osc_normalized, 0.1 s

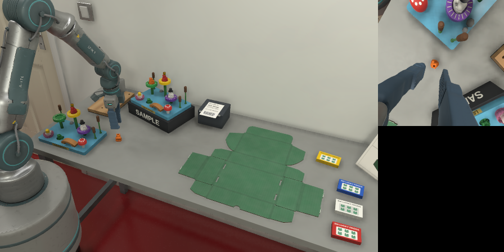R 490 -53 89, 4 2 -100, 90 44 5, 35. Base. Camera -438 -874 901, 73 37 -57, 45 -89 -1

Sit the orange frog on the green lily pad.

[-0.005, -0.001, -0.045, 0.000, 0.000, 0.000, 0.21, 0.000, 0.000, 0.000]
